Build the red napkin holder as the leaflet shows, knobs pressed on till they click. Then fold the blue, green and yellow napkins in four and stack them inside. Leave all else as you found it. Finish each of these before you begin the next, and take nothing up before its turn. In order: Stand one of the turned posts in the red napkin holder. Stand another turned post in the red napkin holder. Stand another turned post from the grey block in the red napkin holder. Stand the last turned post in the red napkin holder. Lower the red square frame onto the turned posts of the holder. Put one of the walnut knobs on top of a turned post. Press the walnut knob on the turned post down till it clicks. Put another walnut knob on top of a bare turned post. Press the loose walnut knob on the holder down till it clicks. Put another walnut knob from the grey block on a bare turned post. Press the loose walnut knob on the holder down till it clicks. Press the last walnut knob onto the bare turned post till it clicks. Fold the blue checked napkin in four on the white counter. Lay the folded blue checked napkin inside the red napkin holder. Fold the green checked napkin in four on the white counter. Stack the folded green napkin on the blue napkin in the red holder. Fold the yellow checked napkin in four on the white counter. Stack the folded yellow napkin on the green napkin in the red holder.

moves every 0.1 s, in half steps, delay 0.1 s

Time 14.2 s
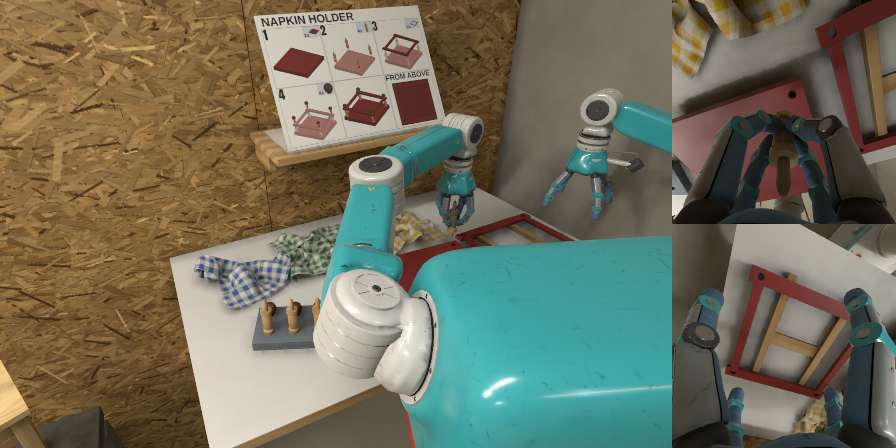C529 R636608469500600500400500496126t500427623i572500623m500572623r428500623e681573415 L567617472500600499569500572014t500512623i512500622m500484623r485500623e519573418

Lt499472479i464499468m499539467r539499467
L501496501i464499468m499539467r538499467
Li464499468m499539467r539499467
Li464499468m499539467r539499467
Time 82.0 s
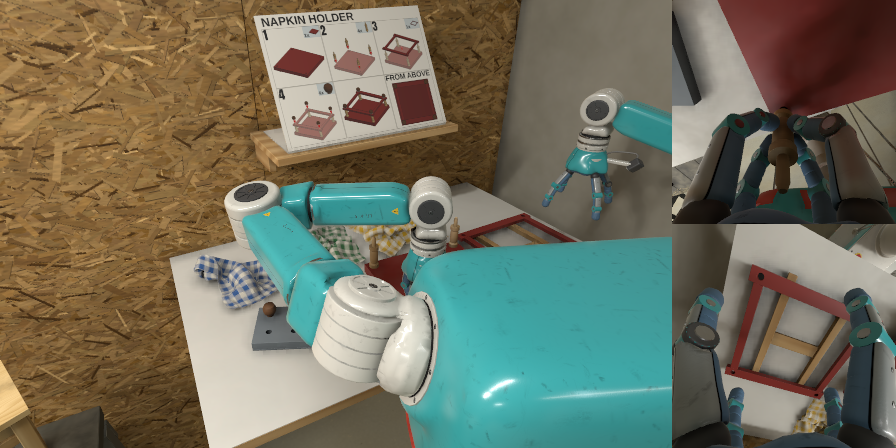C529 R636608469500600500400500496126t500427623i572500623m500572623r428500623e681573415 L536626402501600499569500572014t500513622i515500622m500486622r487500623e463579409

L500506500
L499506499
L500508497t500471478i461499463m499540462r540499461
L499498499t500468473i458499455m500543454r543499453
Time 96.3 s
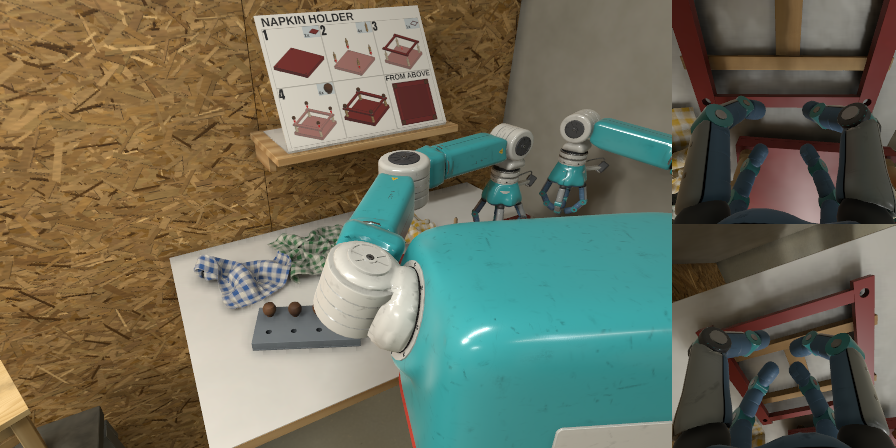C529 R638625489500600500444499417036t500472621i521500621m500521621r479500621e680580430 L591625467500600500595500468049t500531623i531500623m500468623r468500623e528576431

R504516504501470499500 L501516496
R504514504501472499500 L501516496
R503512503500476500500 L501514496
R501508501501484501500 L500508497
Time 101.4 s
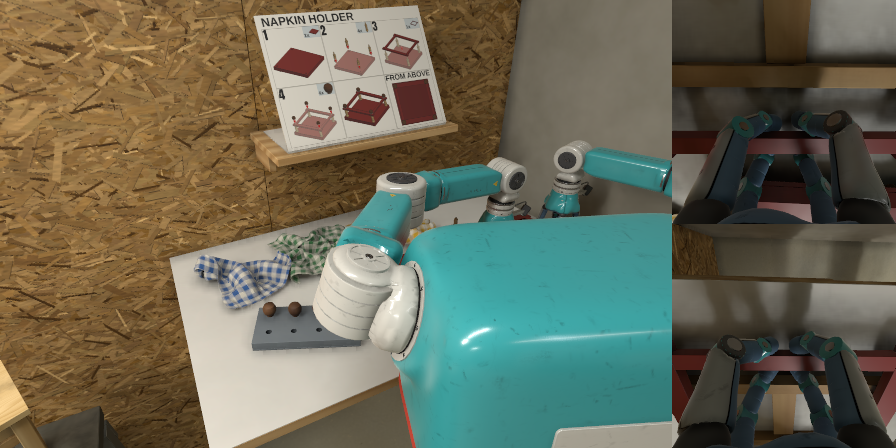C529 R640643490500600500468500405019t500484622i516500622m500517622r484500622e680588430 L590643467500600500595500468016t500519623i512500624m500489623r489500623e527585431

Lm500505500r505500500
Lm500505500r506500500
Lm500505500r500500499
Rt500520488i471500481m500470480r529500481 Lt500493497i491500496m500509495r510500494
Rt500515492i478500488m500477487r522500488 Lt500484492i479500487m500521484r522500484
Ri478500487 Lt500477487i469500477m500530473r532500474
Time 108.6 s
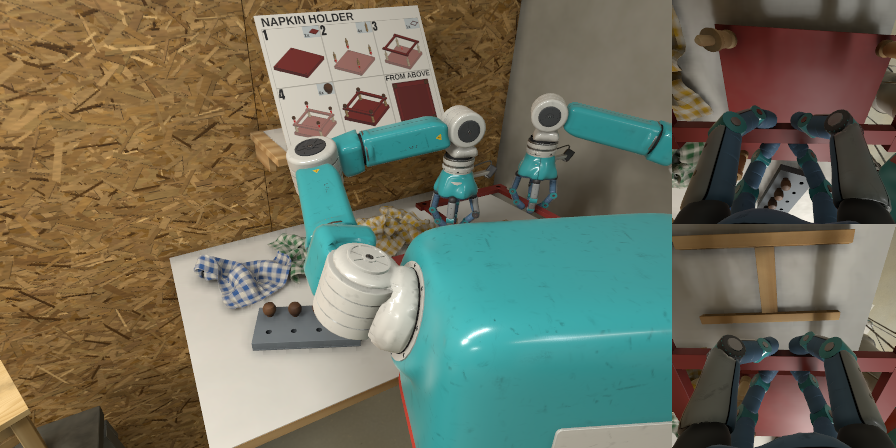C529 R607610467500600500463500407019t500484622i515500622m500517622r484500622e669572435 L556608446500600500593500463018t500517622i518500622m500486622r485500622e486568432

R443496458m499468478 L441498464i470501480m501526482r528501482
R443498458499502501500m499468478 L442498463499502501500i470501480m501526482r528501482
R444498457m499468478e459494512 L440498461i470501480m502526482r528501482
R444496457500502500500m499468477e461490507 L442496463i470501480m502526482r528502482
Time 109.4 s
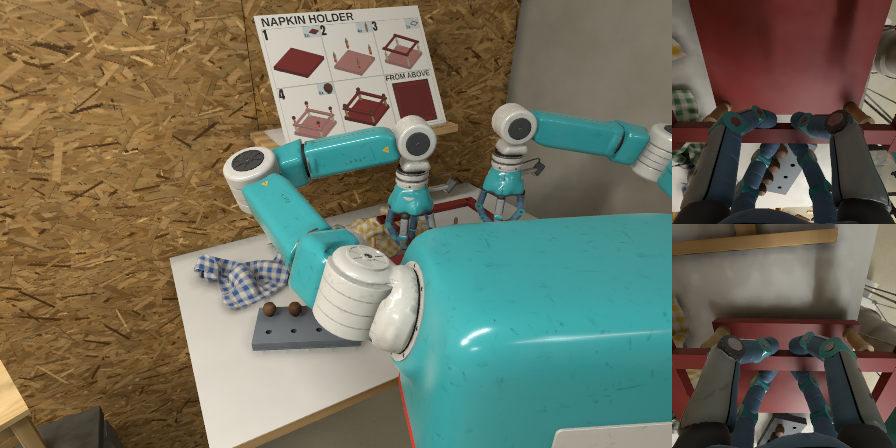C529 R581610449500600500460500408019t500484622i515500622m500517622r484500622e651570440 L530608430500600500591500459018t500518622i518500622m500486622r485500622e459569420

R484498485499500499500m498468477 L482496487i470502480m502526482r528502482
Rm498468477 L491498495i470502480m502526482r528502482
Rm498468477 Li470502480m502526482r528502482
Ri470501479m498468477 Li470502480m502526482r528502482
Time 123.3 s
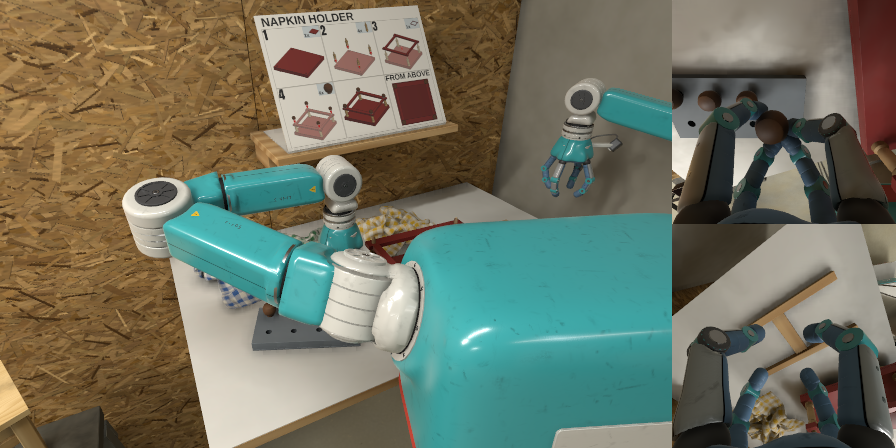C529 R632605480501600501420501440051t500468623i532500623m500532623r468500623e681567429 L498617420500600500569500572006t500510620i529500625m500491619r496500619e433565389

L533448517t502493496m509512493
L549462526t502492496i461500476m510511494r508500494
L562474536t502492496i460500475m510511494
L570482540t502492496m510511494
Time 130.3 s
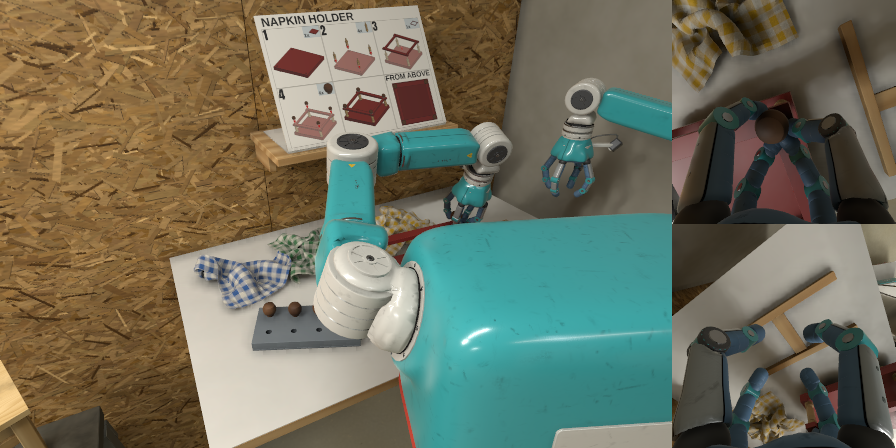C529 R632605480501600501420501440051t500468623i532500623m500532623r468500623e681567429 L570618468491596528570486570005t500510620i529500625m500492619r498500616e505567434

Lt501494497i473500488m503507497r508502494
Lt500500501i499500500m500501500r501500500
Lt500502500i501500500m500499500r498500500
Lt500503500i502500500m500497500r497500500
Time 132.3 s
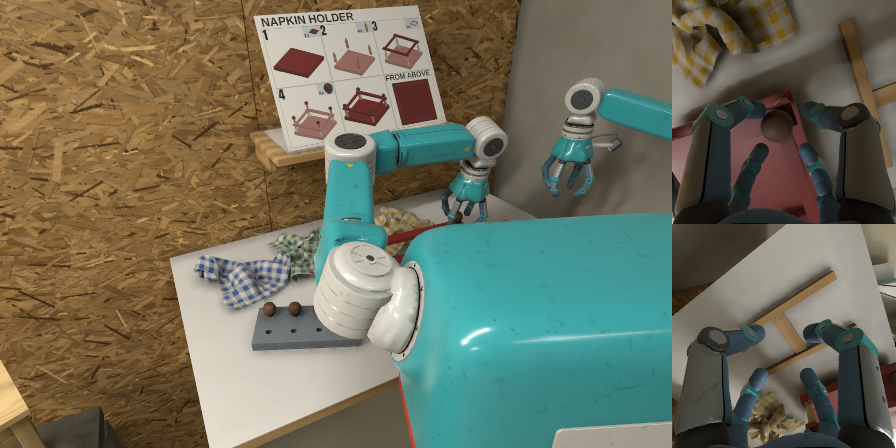C529 R632605480501600501420501440051t500468623i532500623m500532623r468500623e681567428 L569616469494598521569489571048t500531623i531500623m500469623r470500623e504567434

L496496502484500496500
L497496503486500495500
L494498503486500495500
L494500503486500495500
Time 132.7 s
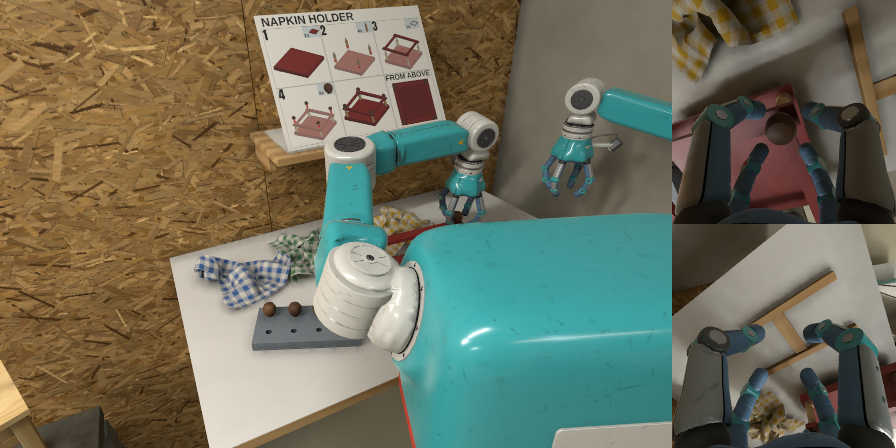C529 R632605480501600501420501440051t500468623i532500623m500532623r468500623e681567428 L568616470497600509569495572048t500531623i531500623m500469623r470500623e504569434

L496500502487500496500
L497500500491500498500
L497498500496500499500
hold
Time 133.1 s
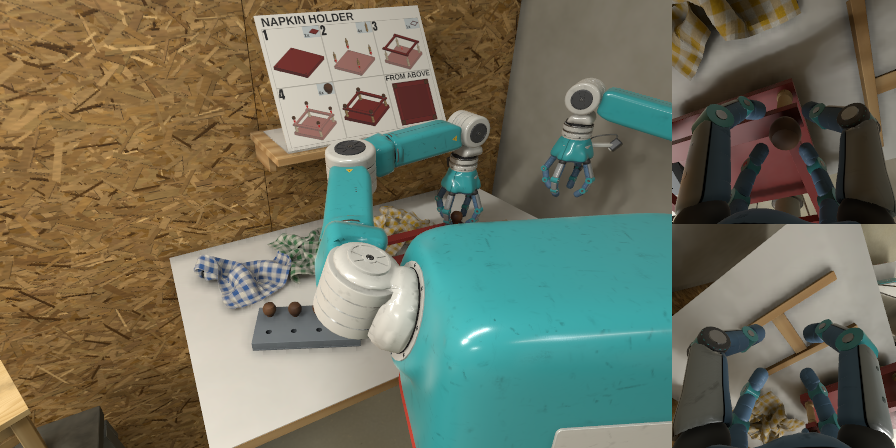C529 R632605480501600501420501440051t500468623i532500623m500532623r468500623e681567428 L567616470500600501569500572048t500531623i531500623m500469623r470500623e504570434

hold
L501498499
hold
L501496499t500493500i492500500m500508500r509500500
L501494499t500489500i488500500m500512500r512500500
L501492499t500489500i488500500m500512500r512500500
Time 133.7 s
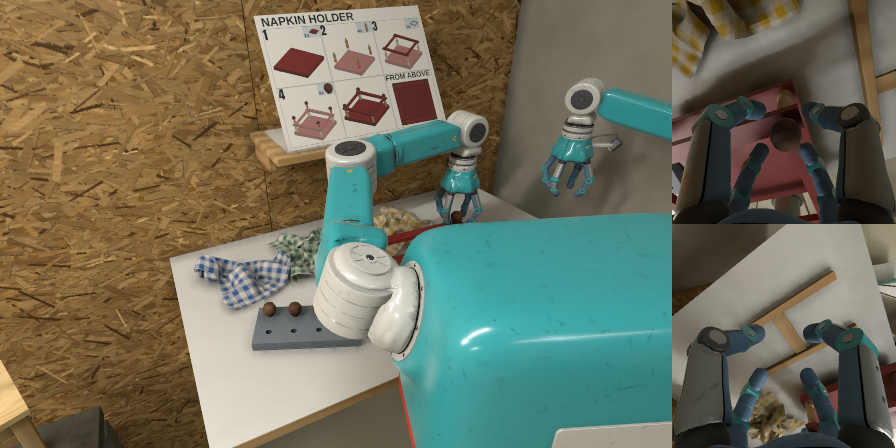C529 R632605480501600501420501440051t500468623i532500623m500532623r468500623e681567428 L567616471500600500569500572042t500528623i528500623m500472623r473500624e505570434

L501492499t500496501i495500500m500505500r506500500
L501494499t500496501i495500500m500505500r504500500
L501496499t500491496i486500494m500514494r514500493
Lt500497500i497500500m500503500r502500500
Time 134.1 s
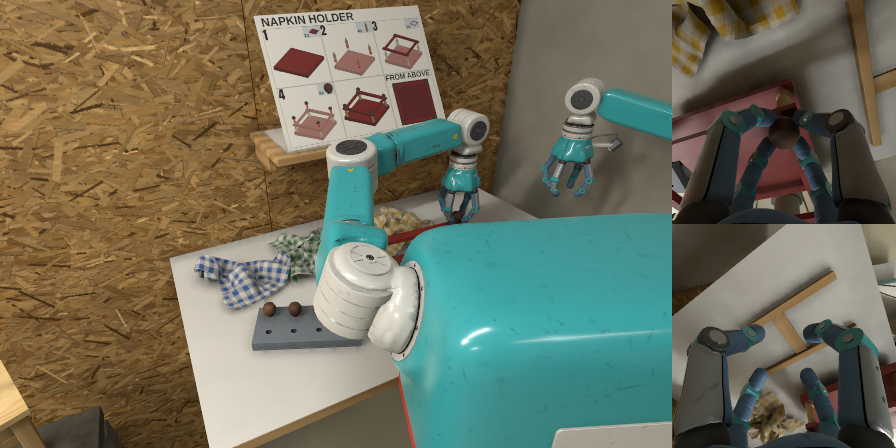C529 R632605480501600501420501440051t500468623i532500623m500532623r468500623e681567428 L567615471500600500569500572027t500520624i520500623m500480623r481500624e505570434

Lt500490495i486500493m500513494r514500493
Lt500482490i475500485m500523486r525500485
Lt500480488i472500482m500526483r528500482
Lt500486492i479500488m500519489r521500488
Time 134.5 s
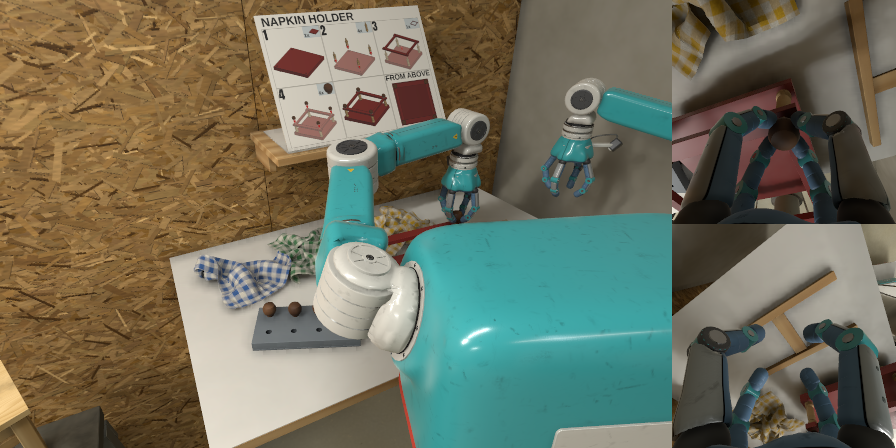C529 R632605480501600501420501440051t500468623i532500623m500532623r468500623e681567428 L567615471500600500569500572020t500517623i517500623m500484622r484500622e505570434

Lt500491496i486500493m500512494r514500493
Lr513500493
hold
Lm500512494
Lr513500494
Li486500494m500511495
hold
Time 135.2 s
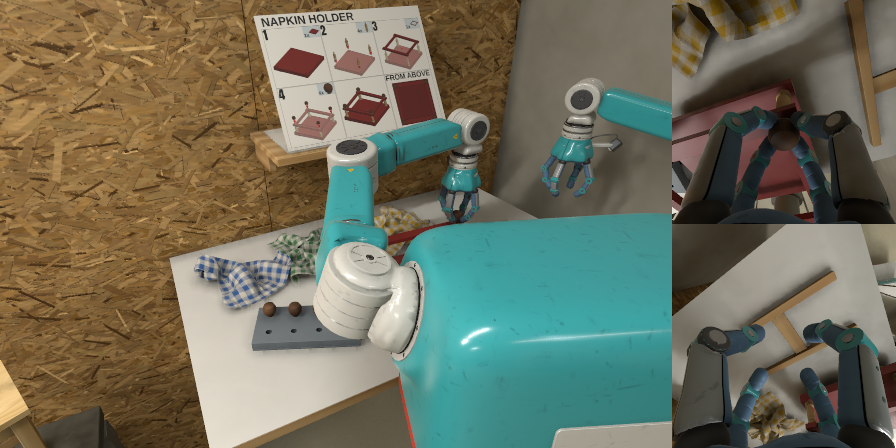C529 R632605480501600501420501440051t500468623i532500623m500532623r468500623e681567428 L567615471500600500569500572020t500517623i517500622m500484622r484500622e505570434

Lt500491496i487500494
Lt500485492i478500487m500520489r521500488
Lt500477486i468500477m500529479r531500478
Lt500477485m500530478r531500477
hold
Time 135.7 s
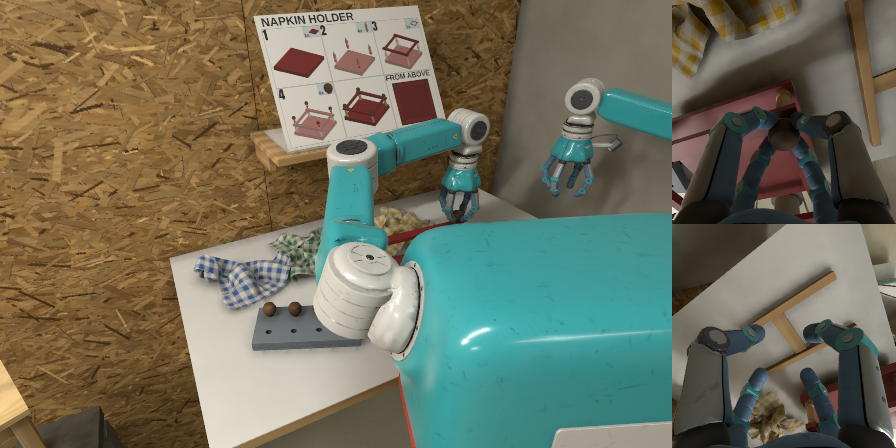C529 R632605480501600500420501440051t500468623i532500623m500532623r468500623e681567428 L567615471500600500569500572019t500517622i517500622m500485622r485500622e505570434

hold
Lt500477485i468501476m500530478r531501477
Li467501475m500531477r532501476
L501496496
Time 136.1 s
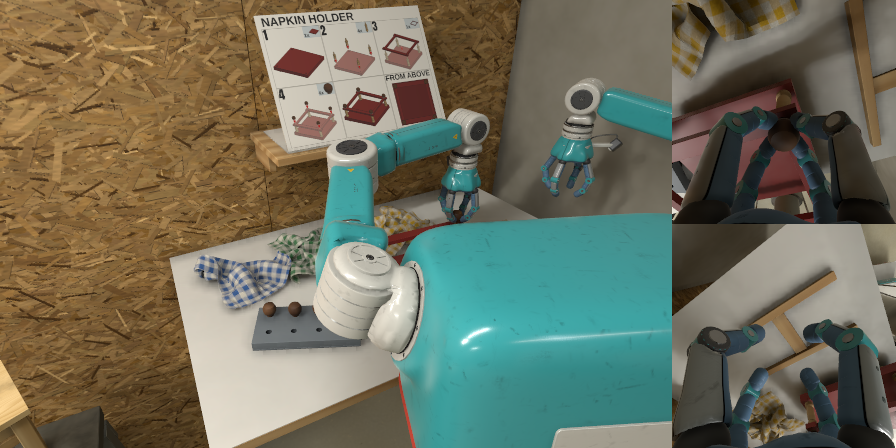C529 R632605480501600501420501440051t500468623i532500623m500532623r468500623e681567428 L567615471500600500569500572018t500516622i517500622m500485622r485500622e505570434

hold
hold
L500496497
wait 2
L500502497
L500508497
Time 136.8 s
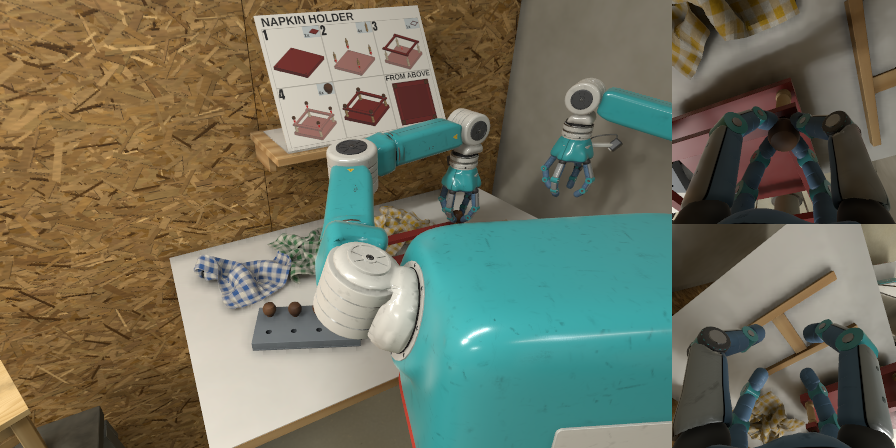C529 R632605480501600500420501440051t500468623i532500623m500532623r468500623e681567429 L568615471500600500569500572018t500516622i517500622m500485622r485500622e505570434

L500512497
L500512497t500475483i465501473m501533474r534501473
L500518497t500472479i462501467m501536468r538501467
L500520497497500500500t500469475i459501461m500539462r541501461
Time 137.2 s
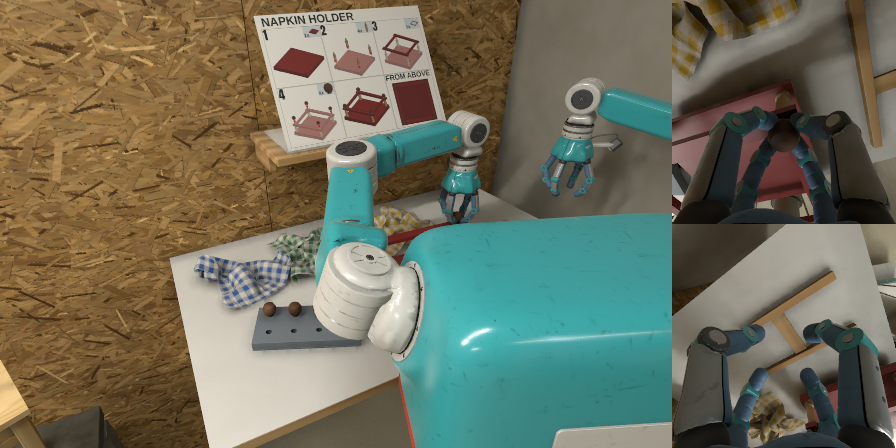C529 R632605479501600501420501440051t500468623i532500623m500532623r468500623e681567429 L568617471500600501569499572018t500516622i517500622m500485621r485500622e505570435

L500522497t500468473i458500457m500541459r542500457
L500522497t500467471i457500455m500542456r543500454
L500524497
Lm500542455
L500526497r543500454
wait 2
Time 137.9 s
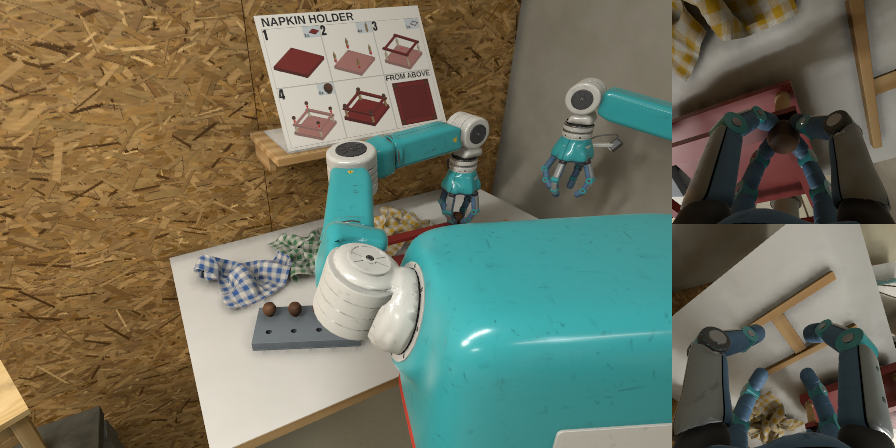C529 R632605479501600501420501439051t500468623i532500623m500532623r468500623e681567429 L568617471501600501569499572017t500516621i516500621m500485621r485500621e505571435

hold
hold
L498528496
hold
L499526499
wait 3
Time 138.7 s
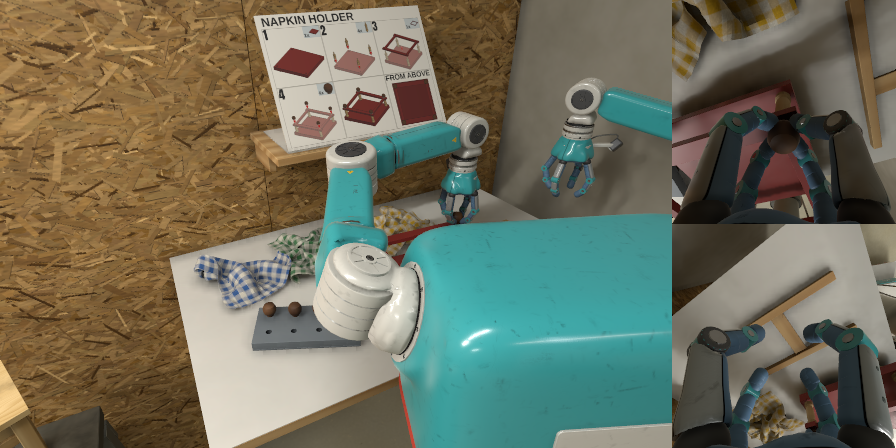C529 R632605479501600501420501440051t500468623i532500623m500532623r468500623e681567429 L568617471500600501569499572017t500516621i516500621m500485621r485500621e505571435

L500522497
L500518497
L500514497
L498508496
L500506497
L500506497
L500504497
hold
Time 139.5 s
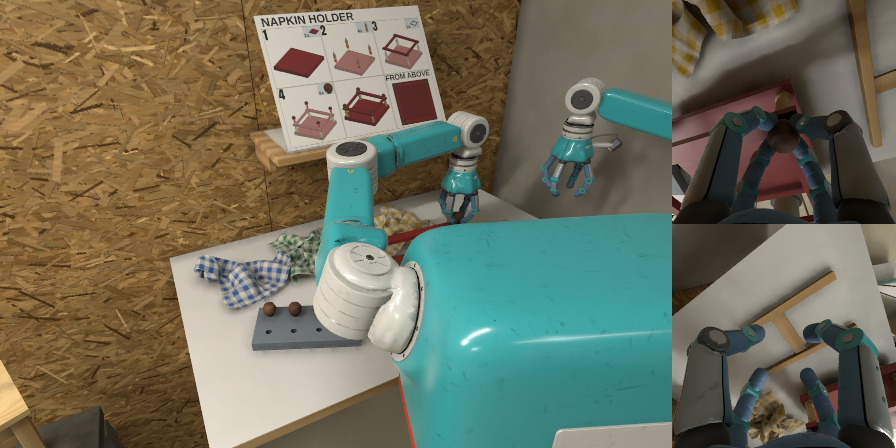C529 R632605480501600501420501440051t500468623i532500623m500532623r468500623e681567429 L568617471500600500569500572017t500516621i516500621m500485621r485500621e505571435

hold
L500502497
L500500497
L500498497
L500494497
hold
Lt500470477i460500463m500539464r540500462
Lt500475483i465500472m500534473r535500471
Li465500473
hold
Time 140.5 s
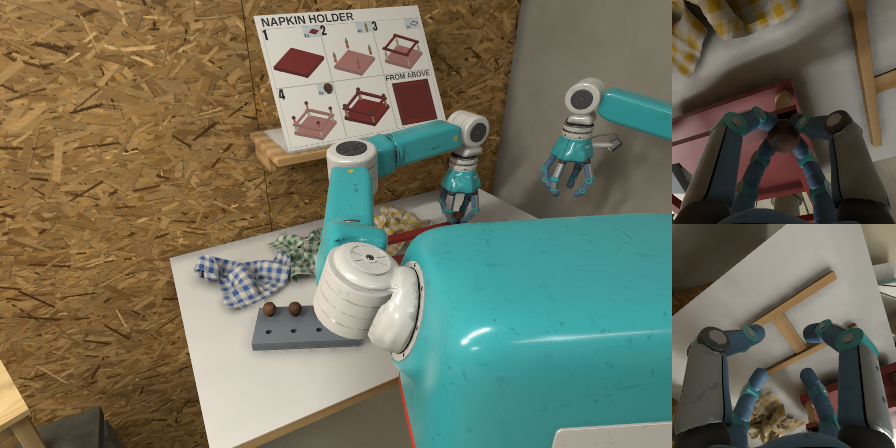C529 R632605480501600501420501440051t500468623i532500623m500532623r468500623e681567428 L568616471500600500569500572018t500516621i517500621m500485621r485500621e505570435

hold
L500496497
L500494497
hold
L500494497
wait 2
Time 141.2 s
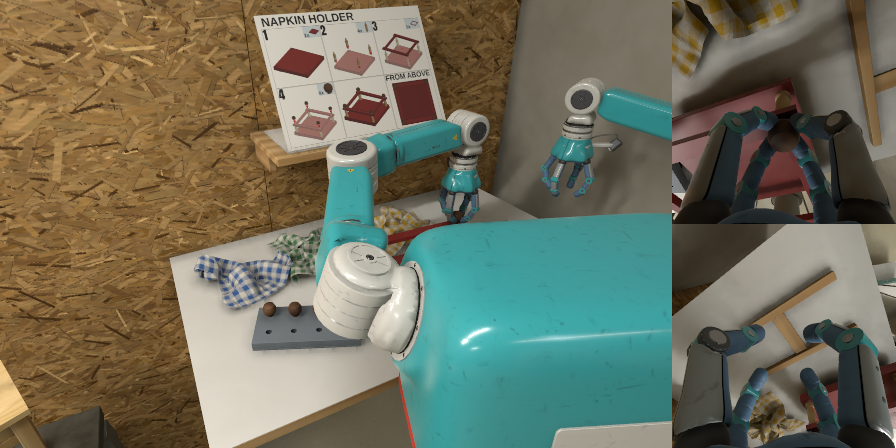C529 R632605480501600501420501440051t500468623i532500623m500532623r468500623e681567429 L568616470500600500569500572018t500516621i517500621m500485621r485500621e505570434

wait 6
L500496497
L500492497
L500490497
L501490499
L501490499
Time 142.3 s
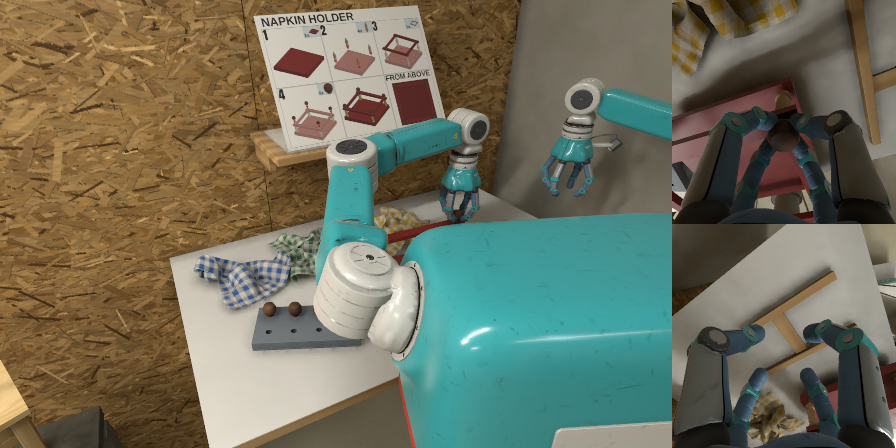C529 R632605480501600500420501440051t500468623i532500623m500532623r468500623e681567428 L567615470500600500569500572018t500516621i517500621m500485621r485500621e505570434

L500490497
L500490497
L500490497
L500490497
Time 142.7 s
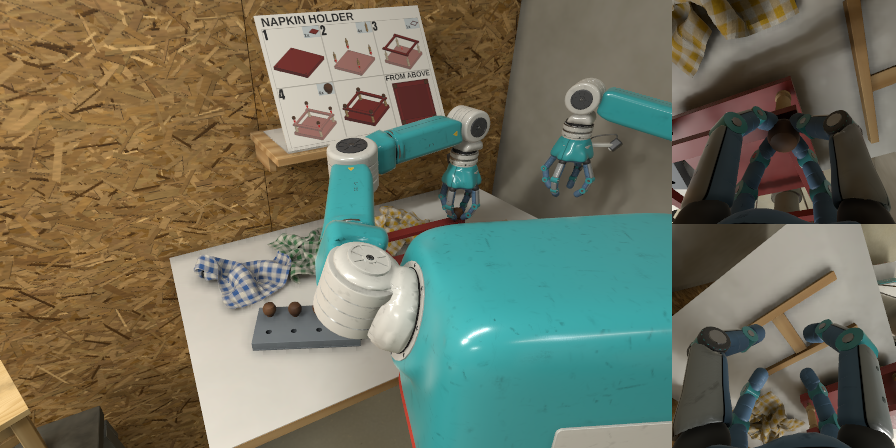C529 R632605480501600501420501440051t500468623i532500623m500532623r468500623e681567428 L568613470500600500569500572018t500516621i517500621m500485621r485500621e505569434

L499490499
L499490499t500471479i461500466m500538466r538500465
Lt500469475i458500459m500540459r541500459
L501496499t500467471i457500453m500542453r543500453
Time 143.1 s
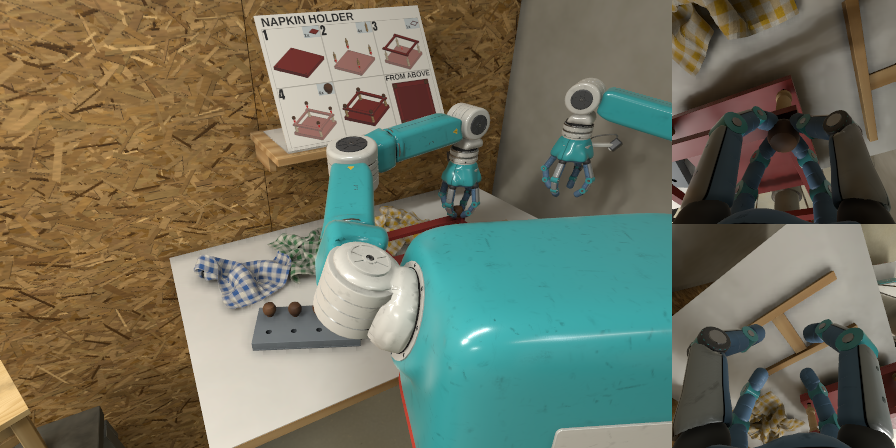C529 R632605480501600501420501440051t500468623i532500623m500532623r468500623e681567428 L567612470500600500569500572018t500516621i516500621m500485621r485500621e505568434

Li457500454m500542454
Lt500467472
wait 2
L500498497
L500502497
L500504497
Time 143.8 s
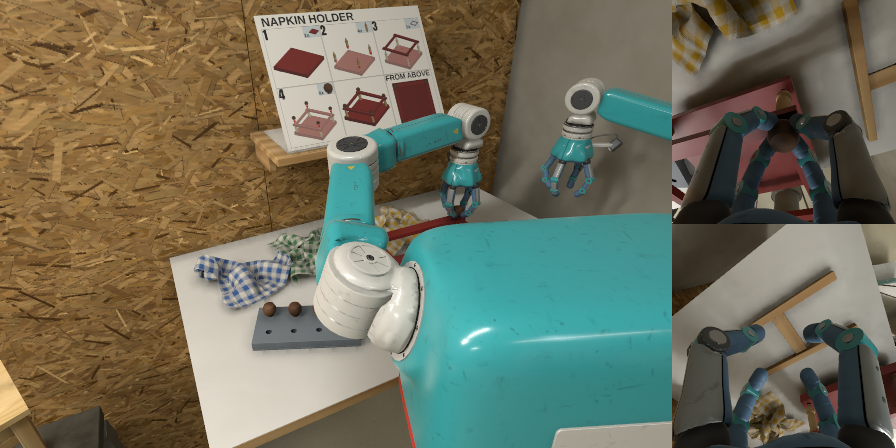C529 R632605480501600501420501440051t500468623i532500623m500532623r468500623e681567428 L568612470500600500569500572017t500516621i516500621m500485621r485500621e505568434

L500502497
L500502497
L500502497
L500504497
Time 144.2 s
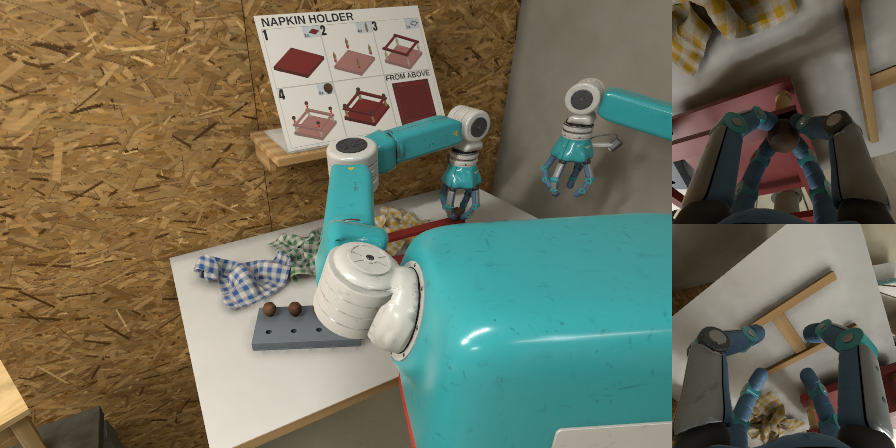C529 R632605480501600501420501440051t500468623i532500623m500532623r468500623e681567428 L568614470500600500569500572017t500516621i516500621m500485621r485500621e505569434

hold
L501502499
L501502499
L499504499
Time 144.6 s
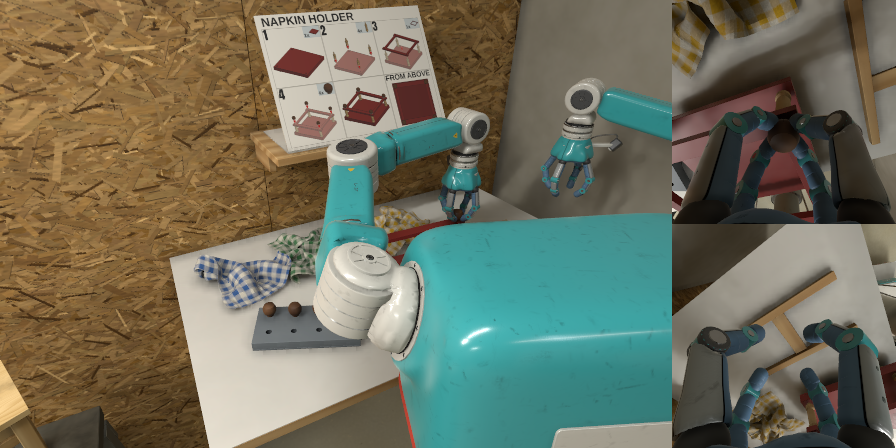C529 R632605480501600501420501440051t500468623i532500623m500532623r468500623e681567428 L568615471500600500569500572017t500516621i516500621m500485621r485500621e505570434

L499502499
L500502497
L500502497
L500500497
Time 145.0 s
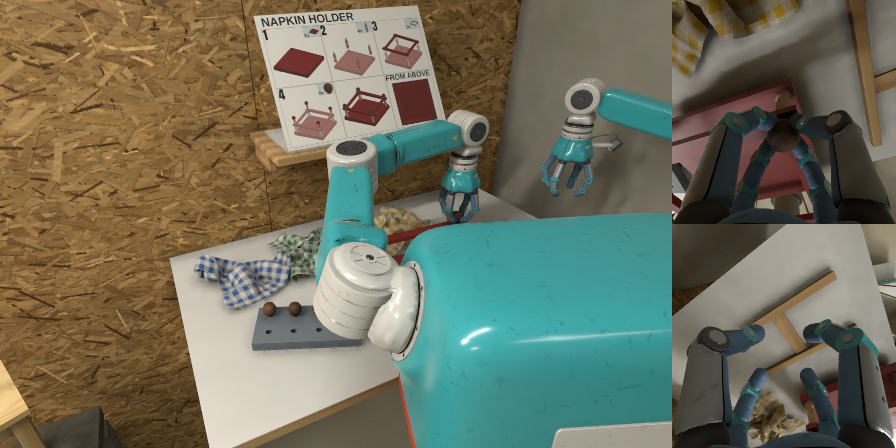C529 R632605480501600501420501440051t500468623i532500623m500532623r468500623e681567428 L568616471500600500569500572017t500516621i516500621m500485621r485500621e505570434

Lt500470476i459500460m500540460r541500460
Lt500474482i463500469m500536469r536500469
Lt500475484i464500472m500535471r535500472
L500498497
L500504497
L500510497
L500516497t500471479i461500466m500538465r539500465
L500520497t500469475i459500459m500540459r541500459
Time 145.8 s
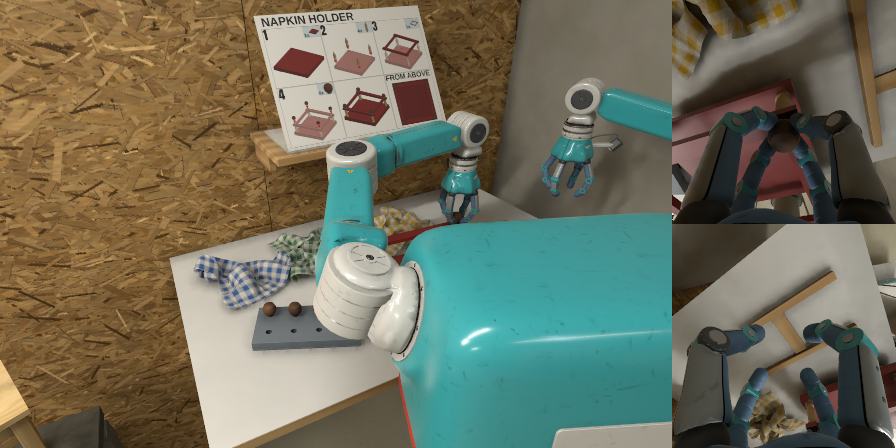C529 R632605479501600501420501440051t500468623i532500623m500532623r468500623e681567428 L568617471500600500569500572018t500516622i516500621m500485621r485500622e505571435

L500524497t500466471i457500454m500542454r543500453
L500526497m500542456
L500528497i457500455r543500454
hold
L500530497
hold
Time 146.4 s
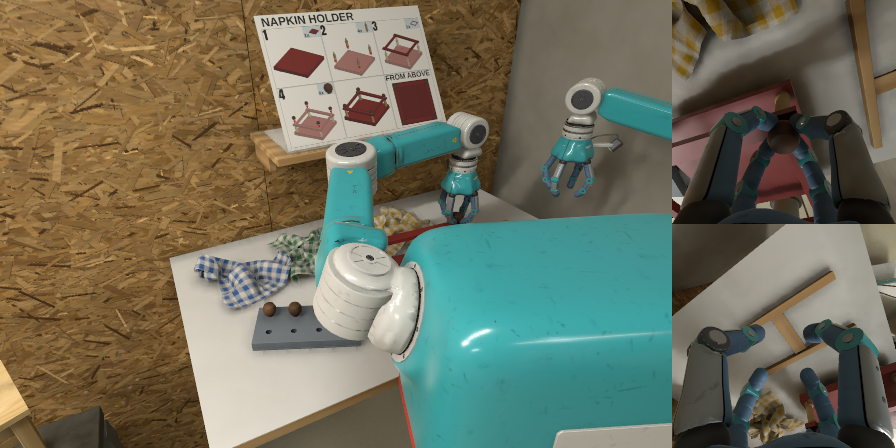C529 R632605479501600501420501440051t500468623i532500623m500532623r468500623e681567429 L568617471501600501569499572017t500516621i516500621m500485621r485500621e505571435

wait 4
L500532497
hold
hold
L500526497
L500520497
L500516497
L500510497
L500508497
L500506497
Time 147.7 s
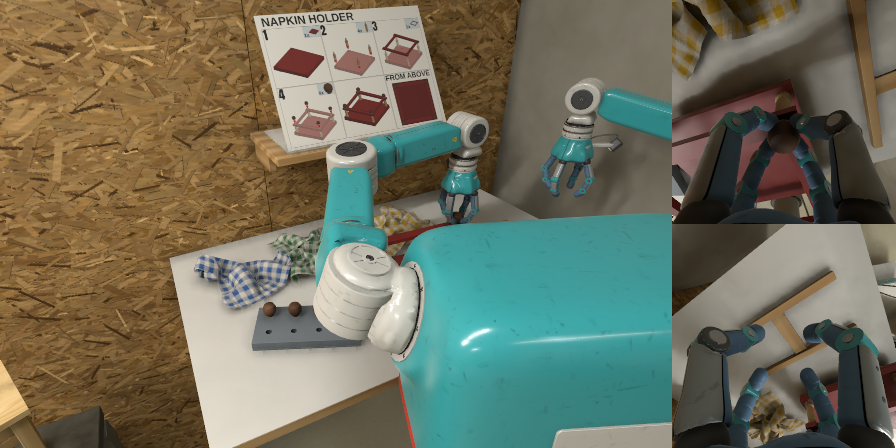C529 R632605480501600501420501440051t500468623i532500623m500532623r468500623e681567429 L568617471500600500569500572017t500516621i516500621m500485621r485500621e505571435

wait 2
L500502497
L500498497
L500494497
L500492497
Lt500470477i460500464m500539464r540500462
Lt500475483i465500473m500534473r535500471
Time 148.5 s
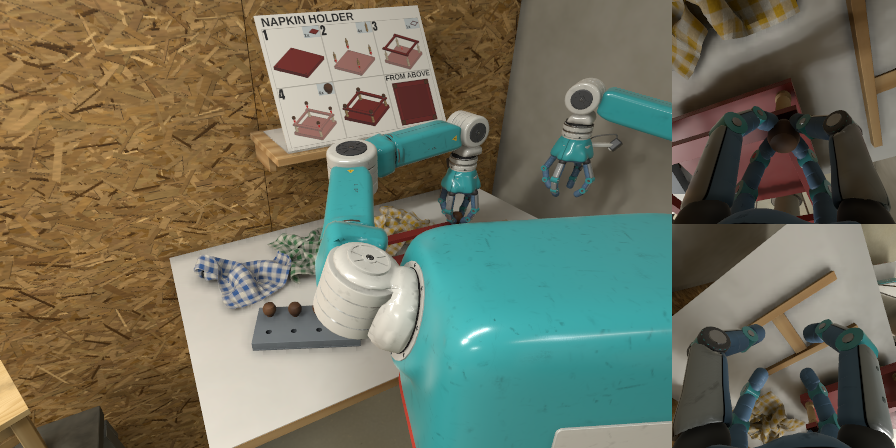C529 R632605480501600500420501440051t500468623i532500623m500532623r468500623e681567429 L567616471500600500569500572017t500516621i516500621m500485621r485500621e505570434

L500496497
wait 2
L500494497
L500490497
L501486499
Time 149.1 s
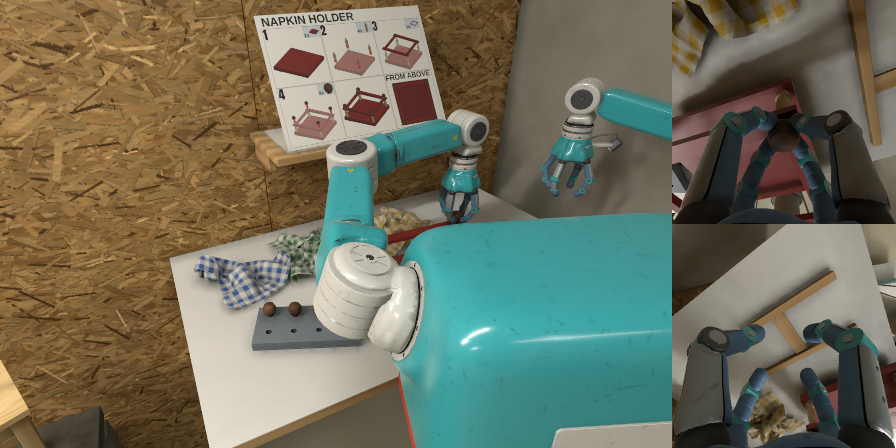C529 R632605480501600501420501440051t500468623i532500623m500532623r468500623e681567428 L567616471500600500569500572018t500516621i517500621m500485621r485500621e505570434

L501486499
L500486497
L500486497t500473481i463500469m500536469r537500468
L500486497501500499500t500470477i460500463m500539463r540500462
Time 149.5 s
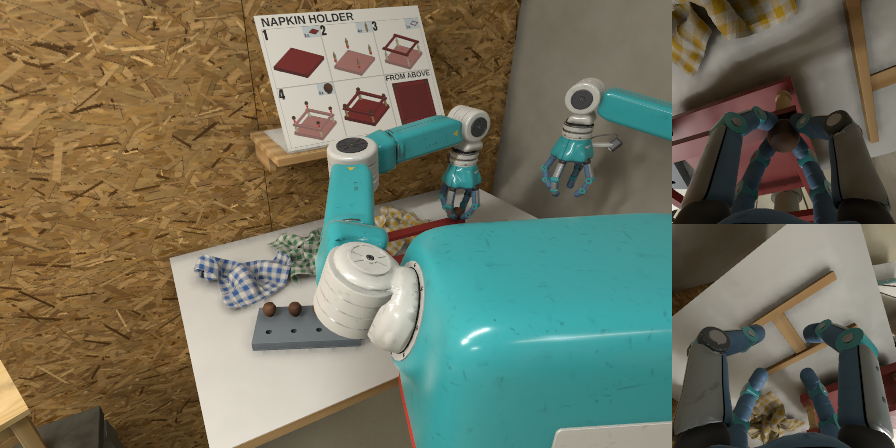C529 R632605480501600501420501440051t500468623i532500623m500532623r468500623e681567428 L567613470500600500569500572018t500516621i516500621m500485621r485500621e505568434

L500486497504500498500t500468473i457500457m500541457r542500456
L498486496t500467471i457500454m500542454r543500453
L498484496504500498500
L498484496
